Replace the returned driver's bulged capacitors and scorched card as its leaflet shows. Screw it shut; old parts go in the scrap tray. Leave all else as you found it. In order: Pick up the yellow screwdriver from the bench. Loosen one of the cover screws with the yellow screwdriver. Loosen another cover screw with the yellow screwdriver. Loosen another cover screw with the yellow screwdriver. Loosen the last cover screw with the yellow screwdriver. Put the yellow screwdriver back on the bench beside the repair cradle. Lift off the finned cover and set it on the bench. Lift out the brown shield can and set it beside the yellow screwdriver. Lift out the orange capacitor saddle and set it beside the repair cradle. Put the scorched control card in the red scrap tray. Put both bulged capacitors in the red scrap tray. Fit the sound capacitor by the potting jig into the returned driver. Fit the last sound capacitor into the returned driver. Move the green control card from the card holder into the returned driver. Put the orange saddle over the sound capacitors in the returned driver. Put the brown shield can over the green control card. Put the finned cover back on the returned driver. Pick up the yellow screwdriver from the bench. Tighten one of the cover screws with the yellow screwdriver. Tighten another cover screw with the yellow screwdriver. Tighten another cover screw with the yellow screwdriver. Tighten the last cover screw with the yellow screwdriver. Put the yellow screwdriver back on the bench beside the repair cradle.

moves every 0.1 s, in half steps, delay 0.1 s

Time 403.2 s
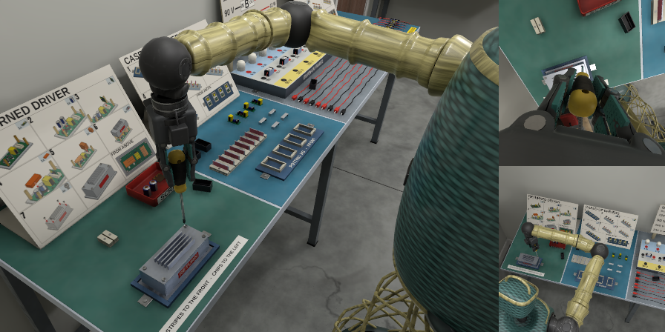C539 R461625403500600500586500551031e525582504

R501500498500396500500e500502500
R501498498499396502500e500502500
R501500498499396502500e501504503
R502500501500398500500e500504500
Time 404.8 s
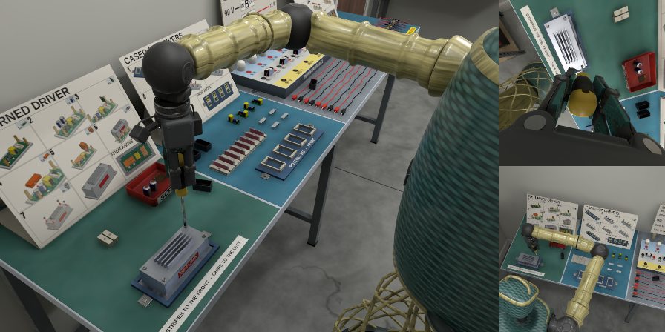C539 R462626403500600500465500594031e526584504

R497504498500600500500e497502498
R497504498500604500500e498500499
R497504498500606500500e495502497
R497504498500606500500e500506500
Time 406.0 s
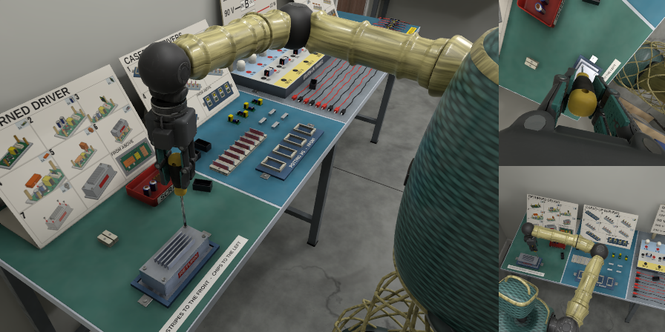C539 R461627403500600500594500466031e525583504

R500504500502606501500e500500500
R500504500502604501500e501500503
R500504500500604500500e501500503
R502504501500604500500e502502504
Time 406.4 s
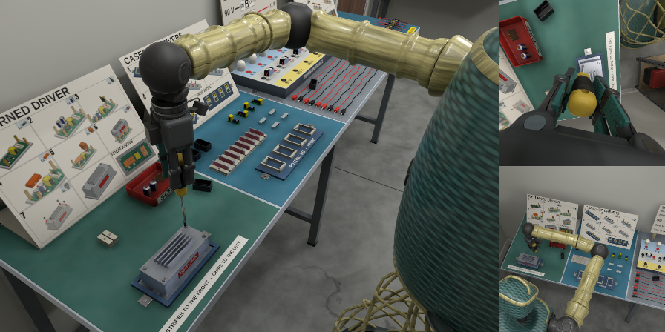C539 R461627403500600500543500410031e525583504

R502504501500604500500e502502504
R500504500500606500500e501502503
R500504500500606500500e500502500
R501504498500606500500e502500501
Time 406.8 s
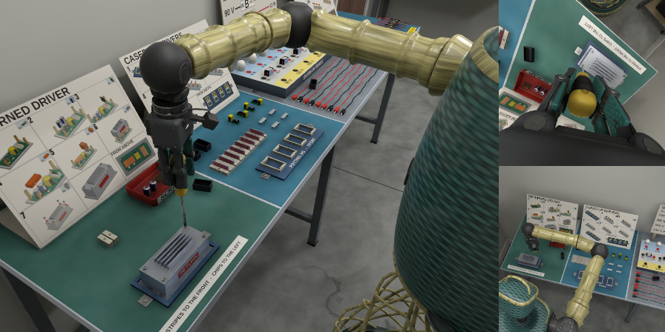C539 R461627403500600501468501405031e526583504

R501504498499606502500e502500504
R501504498499606502500
R501504498499602502500e502502504
R500498500499574502500
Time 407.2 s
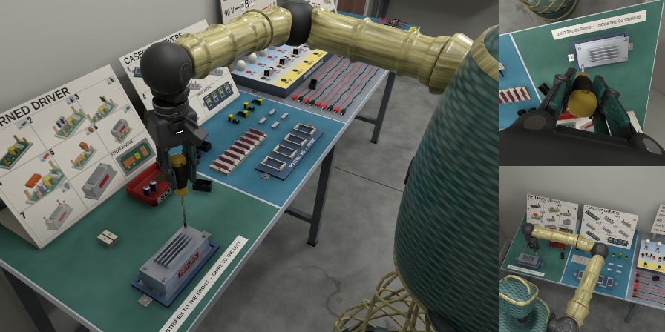C539 R461627403500600501411501455031e526581504

R498490499
R498488499499478502500e500498500
R501492498499430502500e502502501
R500498500500404500500e500504500
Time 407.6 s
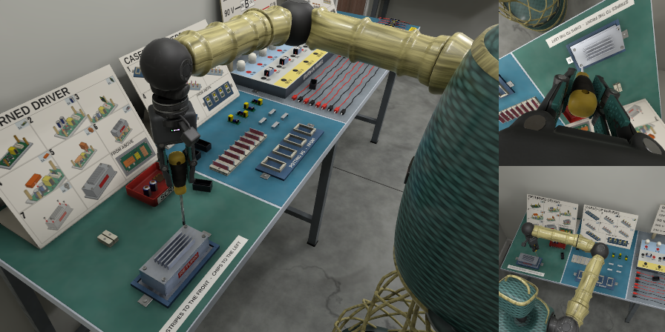C539 R461625403499600500408500462031e526581504

R499500502500396500500e500504500
R497496501500396500500e500498500
R501502498500396500500e498508499
R500500500502396501500e500502500
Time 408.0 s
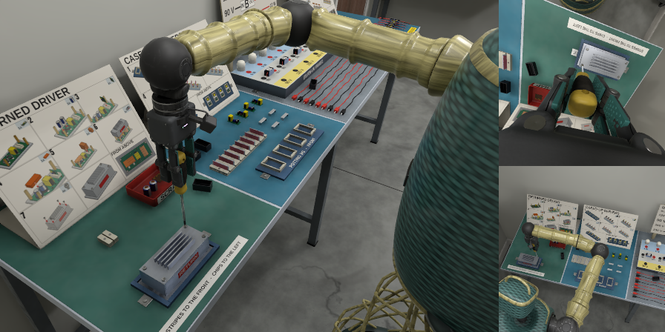C539 R461625403500600500460500408031e526582505

R500500500502396501500e498502499
R501500498500396500500e497506498
R498496499500396500500e500502500
R498500499500396500500e497502501
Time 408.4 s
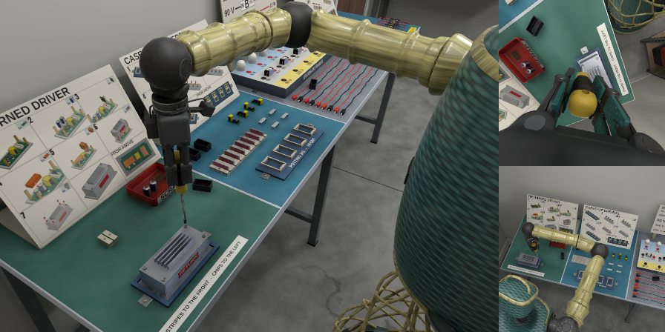C539 R461625403500600500536500407031e526583504

R499498497500396500500e498502499
R499498497500396500500e498502499
R501500498500398500500e500502500
R501500498500398500500e499502502
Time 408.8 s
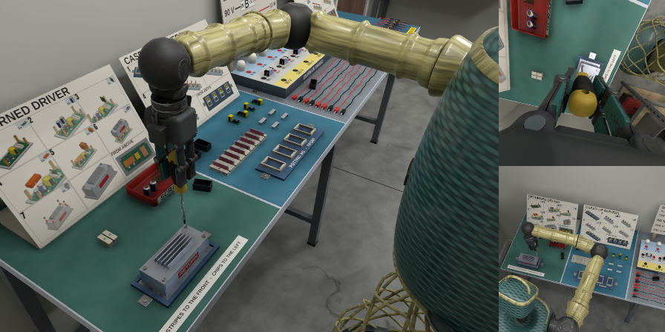C539 R461625403500600500591500458031e525583504

R501500498499396502500e500500500
R501498498499396502500e500500500
R501498498500396500500e500502500
R500500500500396500500e500506500
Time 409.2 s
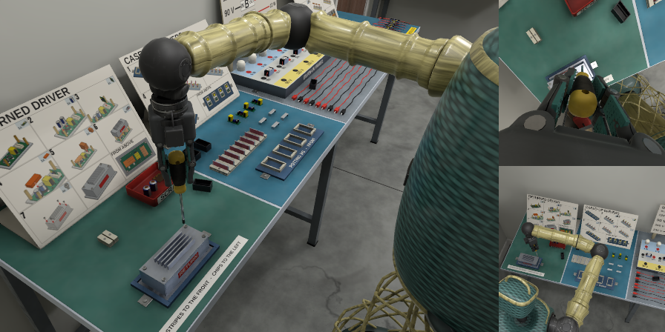C539 R461625403500600500594500534031e525583504

R500500500500398500500e500504500
R501500498502396501500e499498502
R503500499502396501500e500498500
R503500499500396500500e500502500
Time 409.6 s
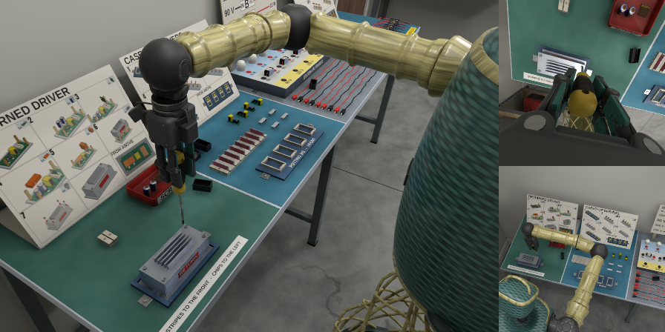C539 R461625403500600501544500590031e525584504

R500498500498396499500e500502500
R500500500500396500500
R500500500500416500500
R500498500500458500500
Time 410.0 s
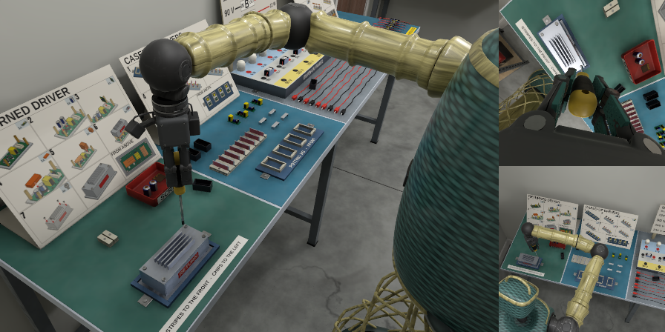C539 R461625403500600501470499595031e525583504

R500500500500488500500
hold
hold
R504500500e502510504
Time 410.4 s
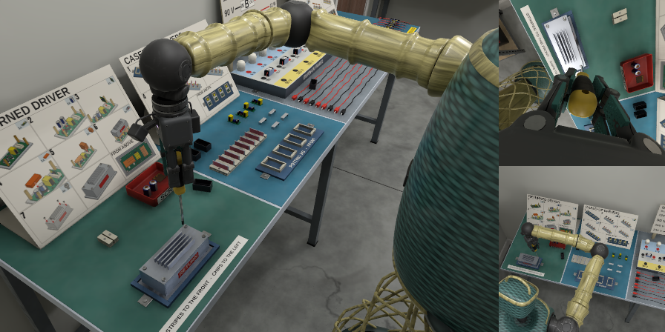C539 R461625403500600501460499591031e525582504

R508500503e504498505
hold
hold
hold
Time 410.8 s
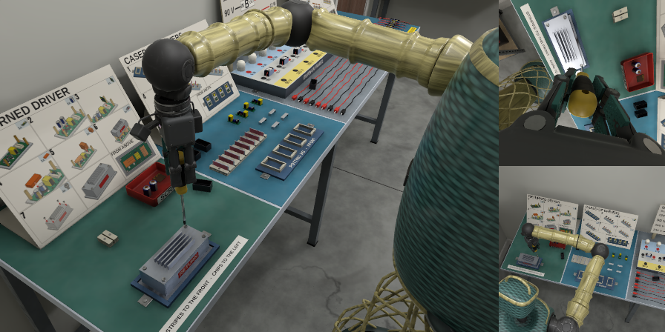C539 R462625403500600501460499592031e526582505

hold
R501502498
R502504497
R502508497
R501508498500506500500
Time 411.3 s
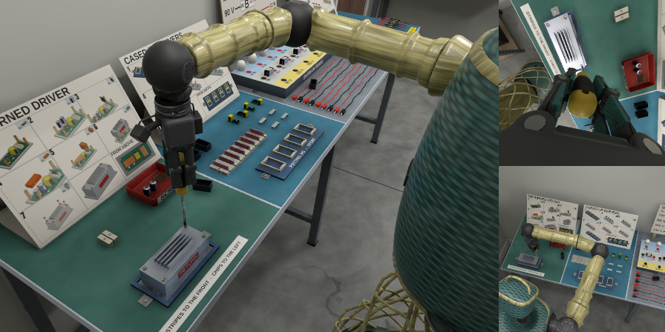C539 R462626403500600501460499592031e526582505

R499506497500542500500e498506499
R498504496498582499500e498506499
R497504498500600500500e500500500
R497504498500604500500e500498500
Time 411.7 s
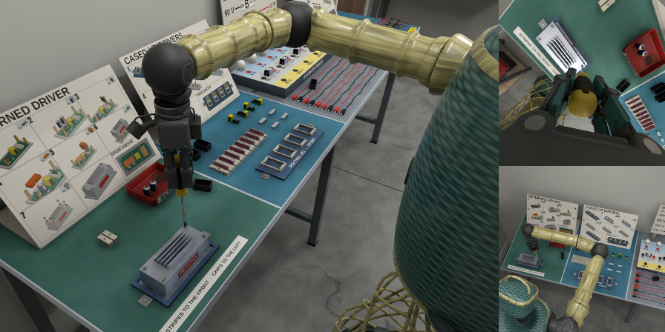C539 R462627402500600501499499600031e526582504

R497504498500606500500e500498500
R497504498500604500500e500498500
R496504500500604500500e500498500
R497504501499604502500e500502500
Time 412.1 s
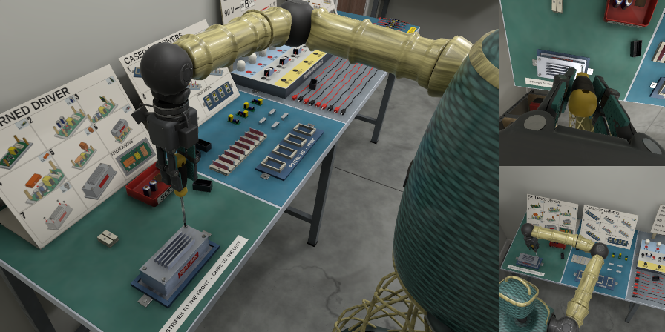C539 R462627402500600501569499573031e525581504

R497504501499604502500e500502500
R497504501499606502500e500502500
R497504501500606500500
R497504501500604500500e504494505
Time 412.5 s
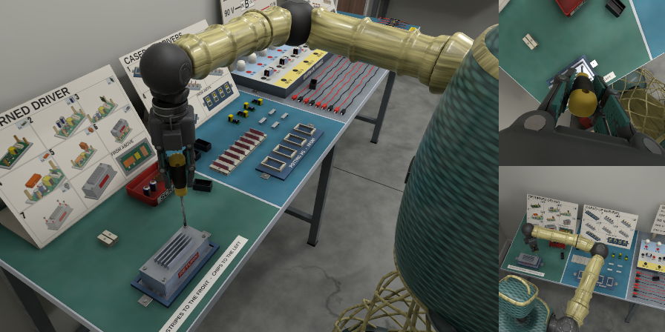C539 R461627403500600500600500504031e525581504

R499504502499604502500e504502505
R501504503501604503500e504502505
R499504502500604500500e500500500
R500504500500606500500e500500500
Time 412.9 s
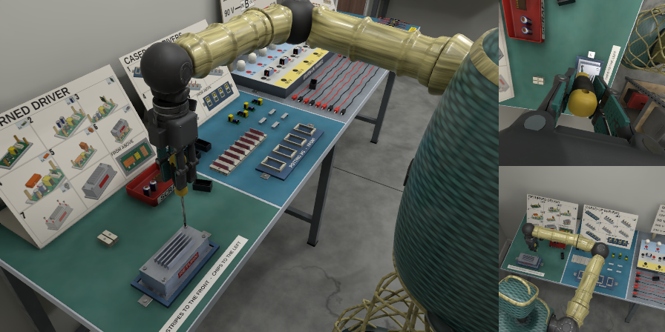C539 R461627403500600500574500433031e526580505

R498504499500604500500e500496500
R500504500500604500500e502494501
R500504500500604500500e502494501
R500504500500602500500e500500500
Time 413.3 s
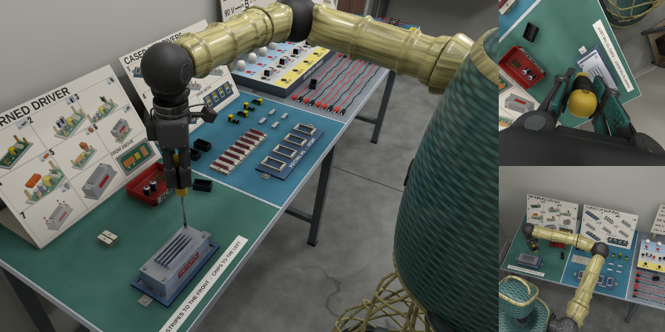C539 R461627403500600500505500400031e526579505

R500504500500604500500e502498504
R500504500500606500500e500496500
R500504500498604499500e500500500
R500504500498604499500e502494501
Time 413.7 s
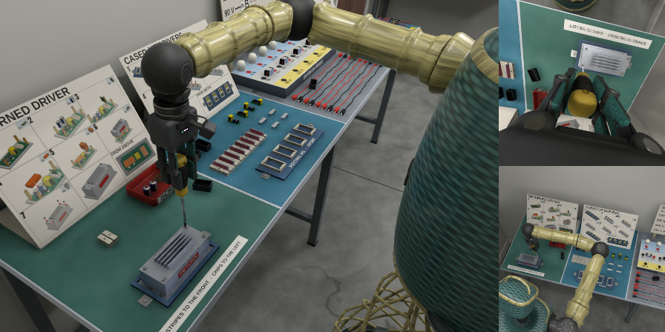C539 R461627403500600501434500425031e526578505

R501504498500602500500e502492501
R501498498499572502500
R498490499499530502500
R497488501499476502500e500500500
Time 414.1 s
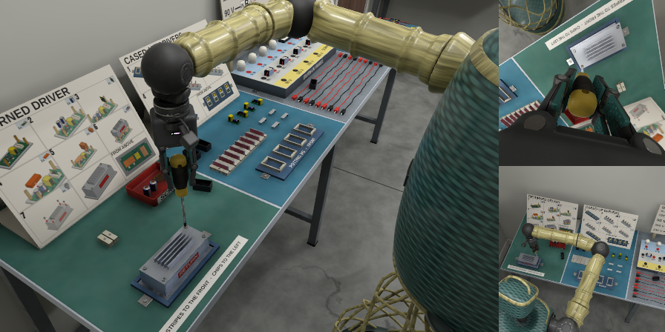C539 R462627403500600500403500476031e526576505

R498492499499428502500e498510499
R500498500500404500500e498510499
R500498500500396500500e500504500
R500498500500396500500e500504500
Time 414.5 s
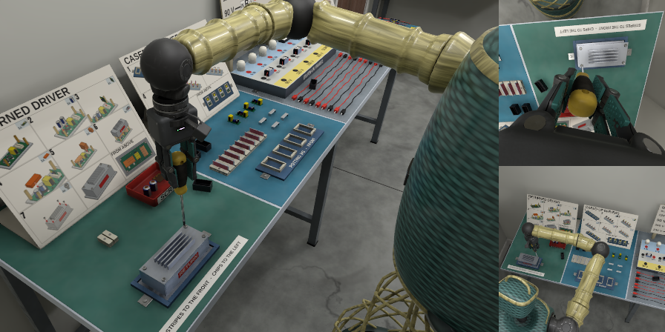C539 R461625403500600500428500430031e526577505

R500498500502396501500e498510499
R498498499502396501500
R499502497500396500500e498508499
R501500498500398500500e500510500
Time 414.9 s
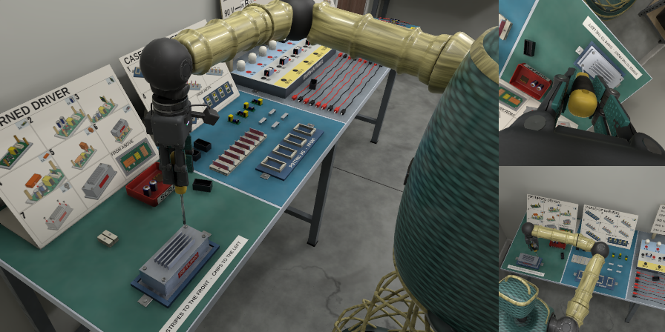C539 R461625403500600500498500400031e526578505

R500500500500398500500e500506500
R500498500500396500500e500504500
R499498497500396500500e498506499
R499502497500396500500e498510499
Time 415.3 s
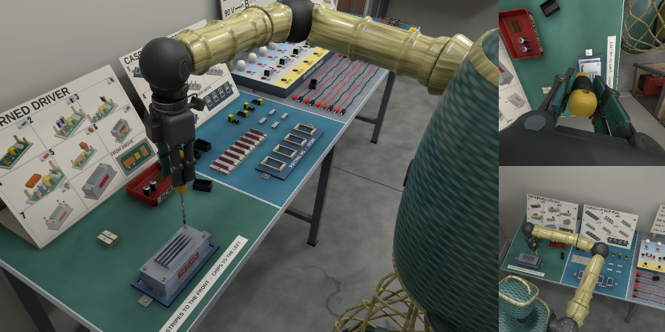C539 R461625403500600500568500427031e526579504

R498498499499394502500e500502500
R501500498499396502500e500506500
R503498499502398501500e500502500
R501498498502396501500e500500500
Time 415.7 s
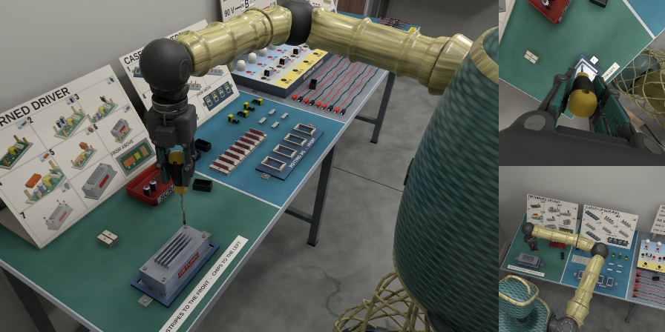C539 R461625403500600500600500496031e526581504

R501502498500398500500e500504500
R500498500500398500500e500502500
R500500500500396500500e498508499
R501500498500396500500e500508500
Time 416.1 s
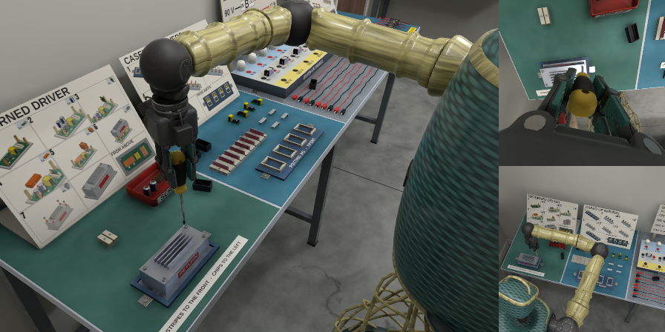C539 R461625403500600500575500566031e526581504

R501500498500396500500e500504500
R502502501500396500500e500506500
R502500501500398500500e500504500
R500500500500396500500e500504500
